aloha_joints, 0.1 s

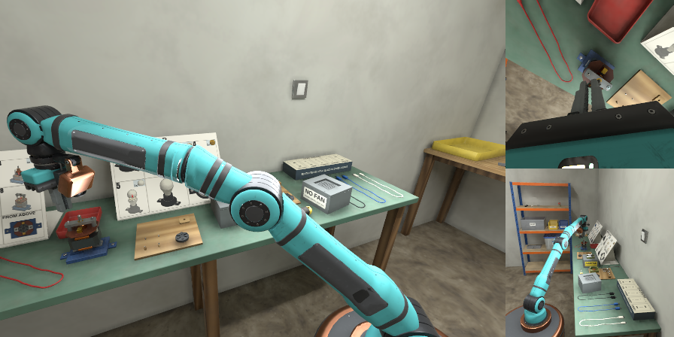R joints -40 44 34 0 101 -168, 814 629 166, 2 1 -100, 46 -89 0, 7. Camera 63 644 521, 66 -65 -39, -69 -72 2
[-0.697, 0.770, 0.585, -0.004, 1.761, -2.927, 0.07]

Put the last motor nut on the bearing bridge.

[-0.697, 0.769, 0.597, -0.004, 1.752, -2.930, 0.06]
